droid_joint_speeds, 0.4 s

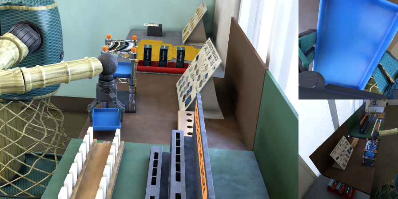R joints 140 92 43 126 -90 -93 -65, 509 -501 40, 0 0 -100, -99 -17 0, 108. Torso joints 513. Base. Camera 747 -2013 753, -4 93 -38, 100 6 5

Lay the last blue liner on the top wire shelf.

[0.22, -0.10, 0.23, -0.05, 0.31, -0.32, 0.04, 0.08, 0.000, 0.000, 0.000, 0.000]
